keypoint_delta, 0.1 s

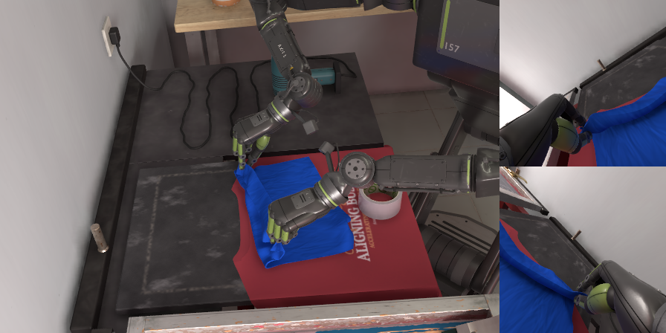R -86 889 1010, -29 96 -4, -91 -29 -30, 0, tips 16 38 126, 20 54 127, 6 45 63, -10 43 56, -22 42 51. L -19 882 764, -33 94 -9, 91 34 25, 0, tips 16 -33 124, 18 -51 126, 7 -45 63, -10 -43 56, -22 -42 51. Camera 946, -6 66 74, 100 8 0

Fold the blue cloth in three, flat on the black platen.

R464489490520504502518507502t501519493i499481492m500500500r500500500l501499500 L481482495505500501513505504t500485495i502517493m500500500r500500500l500500500
